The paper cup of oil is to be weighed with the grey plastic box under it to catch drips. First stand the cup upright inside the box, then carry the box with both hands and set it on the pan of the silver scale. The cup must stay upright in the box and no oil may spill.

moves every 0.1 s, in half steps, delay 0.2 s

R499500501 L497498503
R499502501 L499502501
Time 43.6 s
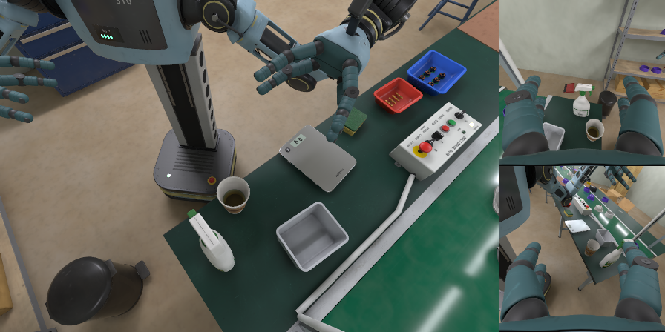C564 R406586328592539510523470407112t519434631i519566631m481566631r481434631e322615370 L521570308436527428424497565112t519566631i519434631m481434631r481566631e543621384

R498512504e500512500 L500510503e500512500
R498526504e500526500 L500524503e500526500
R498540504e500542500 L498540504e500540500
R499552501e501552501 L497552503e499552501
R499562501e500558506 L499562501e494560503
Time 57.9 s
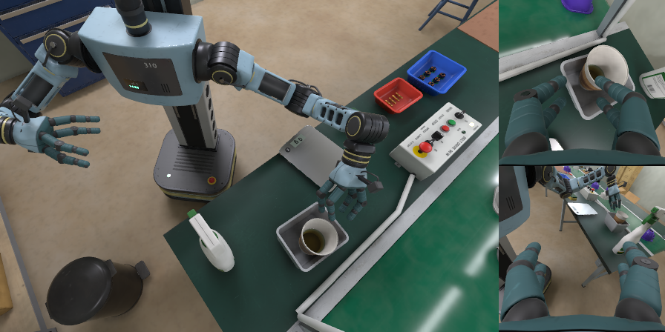C564 R406628328592539510523470407112t519434631i519566631m481566631r481434631e322657369 L562652292484574435406468487035t519524631i519473631m481469632r481529632e548654387

L520510509504488516500i500502499m500503499r500498499
Lt500495499i500508498m500506498r500494498
Lt500499500i500502500m500503500r500497500
Lm500502500
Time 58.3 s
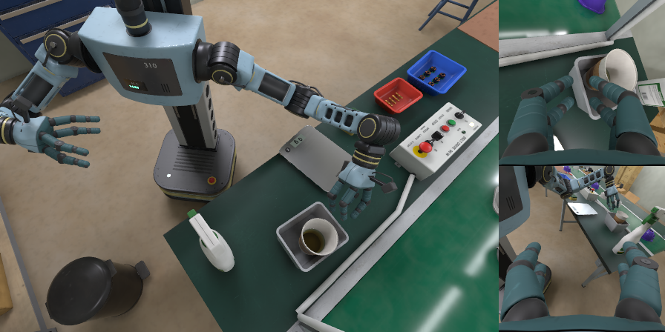C564 R406628328592539510523470407112t519434631i519566631m481566631r481434631e322657369 L567655294479574436413455477021t519518631i519481631m481480632r481520632e548655386

Lt500502500
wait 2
L490504495
L479512490e500502506
L473520487
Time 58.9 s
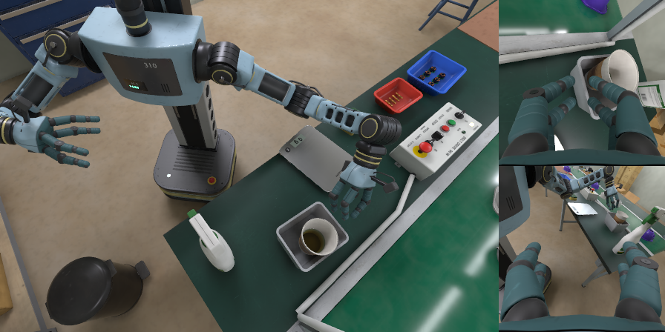C564 R406628328592539510523470407112t519434631i519566631m481566631r481434631e322657369 L568656294479574436414454476018t519517631i519483631m481483631r481517631e548655386

L476526489
L485530493
L490534495
L493534498
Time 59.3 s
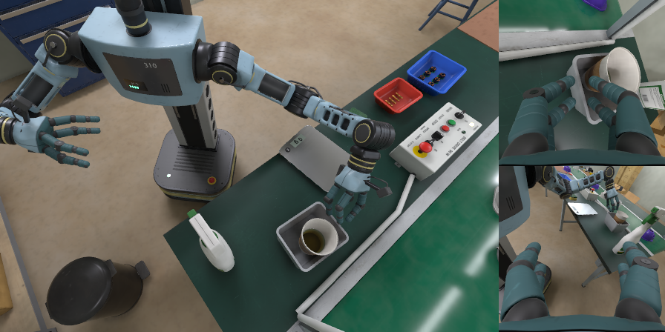C564 R406628328592539510523470407112t519434631i519566631m481566631r481434631e322657369 L564659292479574436414455475018t519517631i519483631m481483631r481517631e547656387

L494534500
L494532500
L494530500
hold
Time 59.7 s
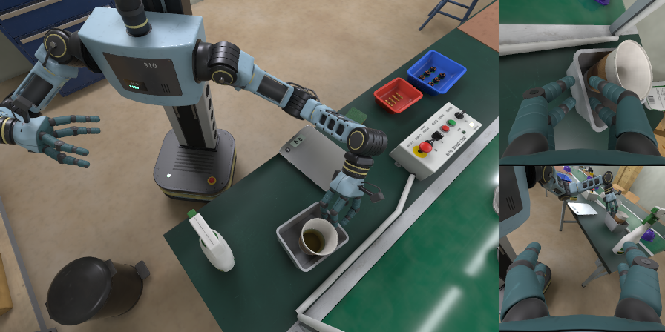C564 R406628328592539510523470407112t519434631i519566631m481566631r481434631e322657369 L563664291479574436414454476018t519517631i519483631m481483631r481517632e546659388

L496510501
L499502501
Lt500496500i500505500m500505500r500494500
hold
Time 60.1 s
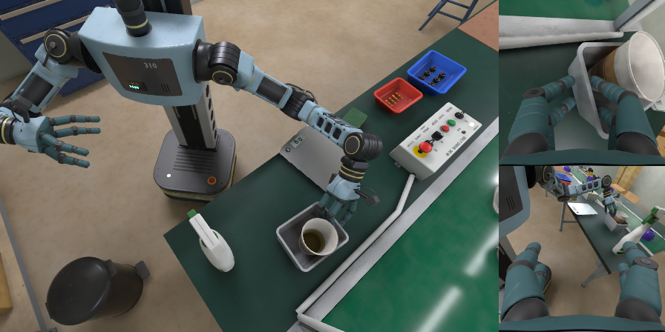C564 R406628328592539510523470407112t519434631i519566631m481566631r481434631e322657369 L563668291479574436414454476018t519517631i519483631m481483631r481517632e545661389

Lt500496500i500505500m500505500r500494500
Lt500495500i500505500m500505500r500494499
Li500505500m500505500r500493499
Lt500495500i500505500m500505500
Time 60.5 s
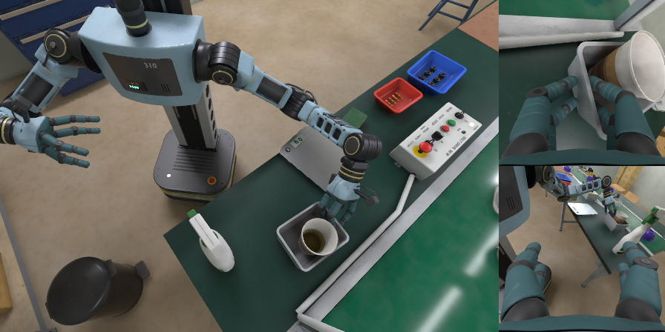C564 R406628328592539510523470407112t519434631i519566631m481566631r481434631e322657369 L563669290479574436414454476010t519513631i519487631m481487631r481512632e545661389

Lt500495500i500501500m500503500r500500499
Lt500499500i500502499m500502499r500497499
Lt500497498i500508497m500507497r500492497
Lr500491497
Li500507497r500492497
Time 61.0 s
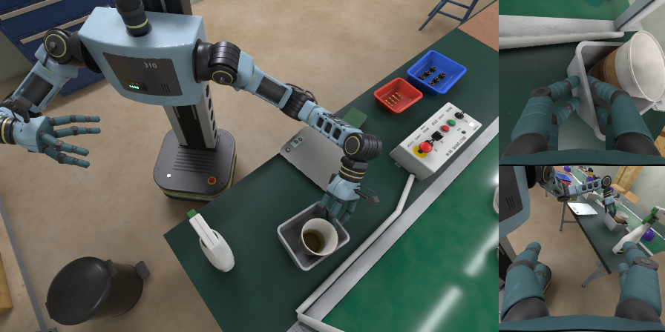C564 R406628328592539510523470407112t519434631i519566631m481566631r481434631e322657369 L563669290479574436414455476002t519509631i519490631m481491631r481509631e545661389

Lr500493497
hold
hold
L494496503499506501500
L490496501499510501500
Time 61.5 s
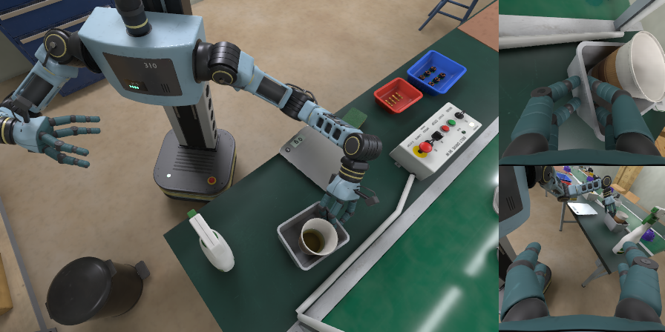C564 R406628328592539510523470407112t519434631i519566631m481566631r481434631e322657369 L563669290479574436414455475001t519509631i519491631m481492631r481509631e545660389

L484496498499518501500
L479498498499524499500
L475498496499528499500
L472498496500530500500
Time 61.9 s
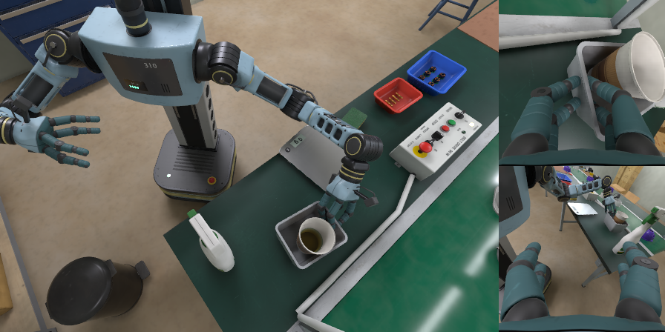C564 R406628328592539510523470407112t519434631i519566631m481566631r481434631e322657369 L561669290476573437414454480001t519509631i519491631m481492631r481509631e545660388

L470496495500532500500
L469496493500532500500
L466496493500532500500
L466496493500532500500
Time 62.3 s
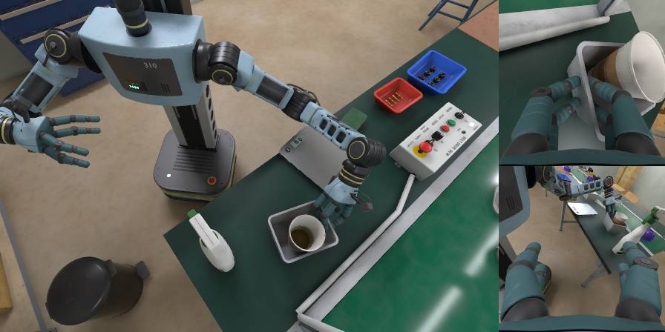C564 R406628328592539510523470407112t519434631i519566631m481566631r481434631e322657369 L558669290467574441411454492001t519509631i519491631m481492631r481509631e546658385

L466498493499532501500
L465498495499532501500
L463496493499532501500
L462496492499532499500
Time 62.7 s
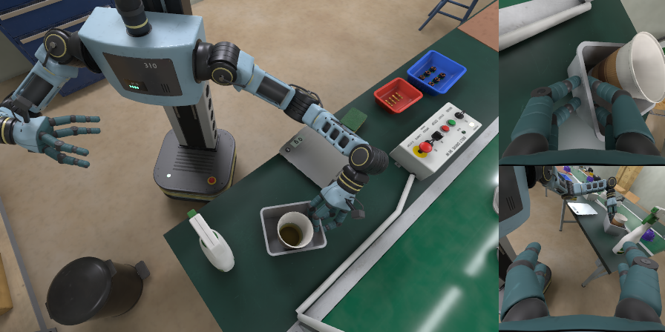C564 R406628328592539510523470407112t519434631i519566631m481566631r481434631e322657369 L552669288457574448411455509001t519509631i519491631m481492631r481509631e547655382

L462496492499532499500
L461496493500532500500
L461496493499532501500
L458496493499532501500i500505498
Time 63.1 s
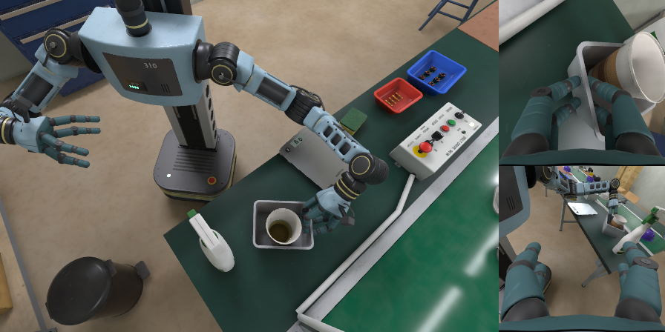C564 R406628328592539510523470407112t519434631i519566631m481566631r481434631e322657369 L545669286447574458415455527001t519509631i519491631m481492631r481509631e547652377

L456498492499532501500
L455498493500532500500
L455496493500532500500
L453496494500532500500
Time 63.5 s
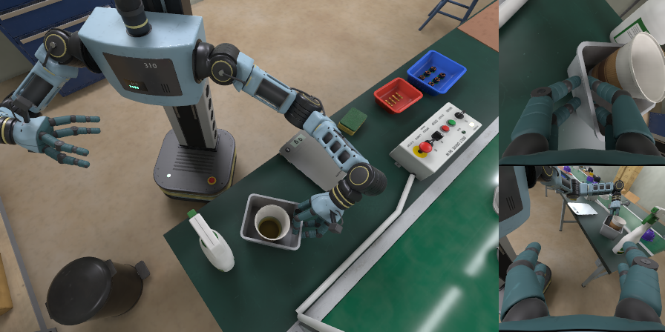C564 R406628328592539510523470407112t519434631i519566631m481566631r481434631e322657369 L538669285440573468422454542001t519509631i519491631m481492631r481509631e546650372

L452496493500532500500
L451496494500532500500
L451496494499532501500
L448496494499534501500e478490460
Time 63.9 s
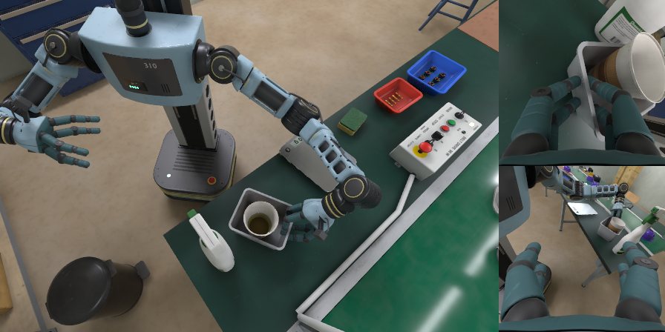C564 R406628328592539510523470407112t519434631i519566631m481566631r481434631e322657369 L531669284435574480431454556001t519509631i519491631m481492631r481508631e543649365

L448498494500532500500e481484463
L448496494500532500500e483480464
L451498497500530500500e484482468
L453498497499528501500e485482470
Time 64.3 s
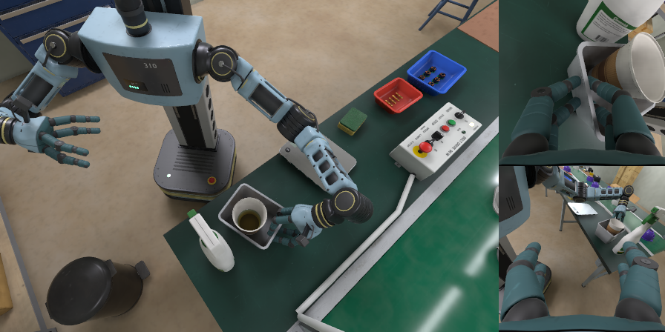C564 R406628328592539510523470407112t519434631i519566631m481566631r481434631e322657369 L522668283433574493443455568001t519509631i519491631m481492631r481508631e540648358

L463498499499522501500e488486478
L473496501500516500500t500497499i500503499m500505498r500495498e489488483
L484496501t500499500i500501500m500502500r500498500
Lt500501500i500499500m500499500r500501500
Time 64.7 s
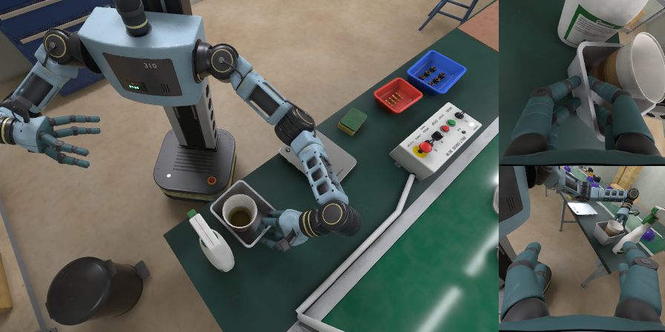C564 R406628328592539510523470407112t519434631i519566631m481566631r481434631e322657369 L515669282432573504455455577001t519509631i519491631m481492631r481508631e538645354

L497496503t500503500i500497500m500497500r500503500
Lt500505500i500495500m500495500r500505500
hold
Lt500502500r500504500
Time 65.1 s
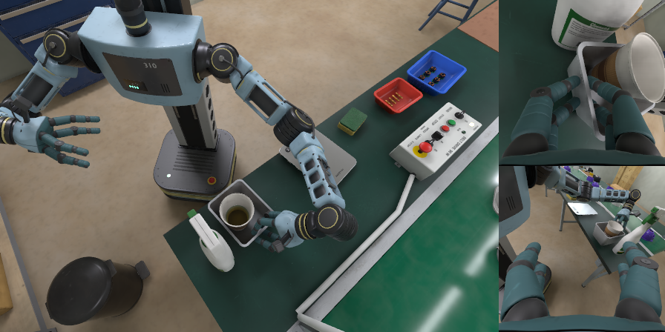C564 R406628328592539510523470407112t519434631i519566631m481566631r481434631e322657370 L513668282433574506458454578005t519511631i519490631m481490632r481510632e537644352

hold
Lt500503500i500497500m500497500r500503500
L499496501
hold
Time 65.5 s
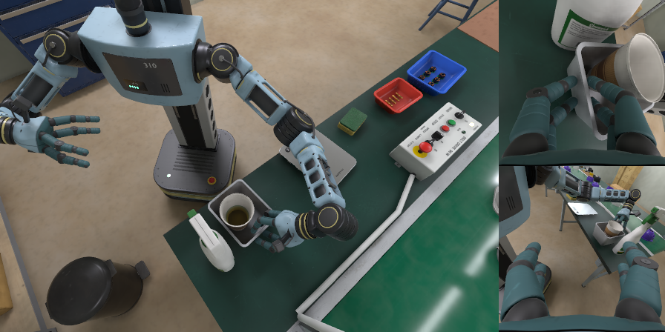C564 R406628328592539510523470407112t519434631i519566631m481566631r481434631e322657370 L513668282433574506458454578012t519514631i519486631m481486632r481515632e537644352

hold
Lm500499499r500501499
hold
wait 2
L501478501
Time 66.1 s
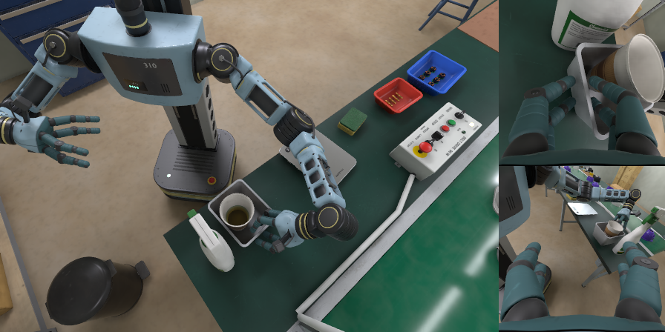C564 R406628328592539510523470407112t519434631i519566631m481566631r481434631e322657370 L513668282433574506458454578018t519517631i519483631m481483631r481517631e537644352

L504458499e499478490
L510434490e495456477
L519422482e487438466
L527426482e480440467
L533440491497498500500t500505500i500495500m500495500r500505500e491446476
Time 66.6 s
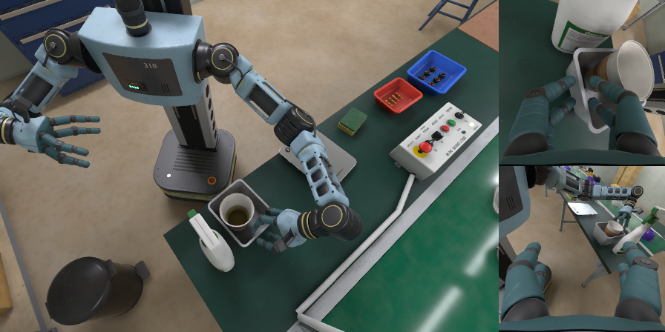C564 R406628328592539510523470407112t519434631i519566631m481566631r481434631e322657369 L514663281433574506458454578018t519517631i519483631m481483631r481517631e537641351

L546464525493496496500
L560486564490494493500
L568502598488492490500
L572510617488490490500t500505500i500494500m500494500r500505500
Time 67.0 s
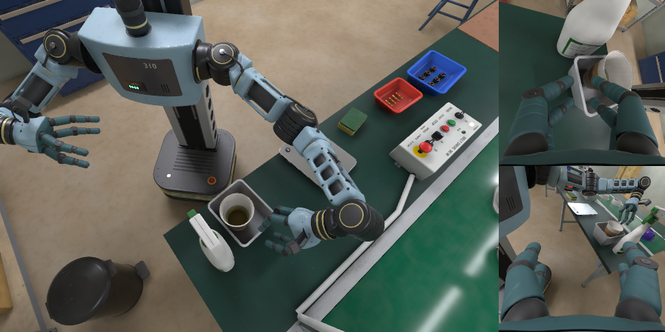C564 R406628328592539510523470407112t519434631i519566631m481566631r481434631e322657369 L519652279433574505457456579024t519521631i519480632m481480631r481521631e536633348

L570512624486490488500t500509500i500490500m500491500r500509500
L566512625486490488500
L564512626486490488500e527366662
R497500503 L564514626489490488500t500504500i500495500m500495500r500505500e499372647
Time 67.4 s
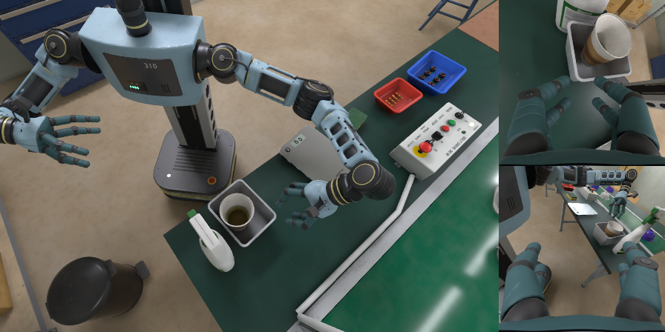C564 R406628328592539510523470407112t519434631i519566631m481566631r481434631e322658369 L532654296437578495450464579036t519527631i519474632m481474631r481526631e551630371

L570516626488490490500t500512500i500488500m500487500r500513500e482402632
L573518626488490490500e471422621
L573518626488490490500
L570518626488490490500
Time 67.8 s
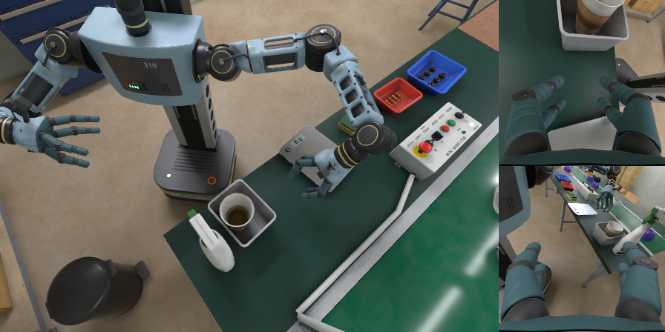C564 R406628329592539510523470407112t519434631i519566631m481566631r481434631e322657370 L542657316443581486443474578053t519535631i519466632m481466631r481534631e553609398

L570518626488490490500e463486604
L570518626488490487500t500506500i500493500m500494500r500506500e465512602
L570518626488490487500t500514500i500485500m500486500r500514500e465532599
L569520625489490488500e462536591
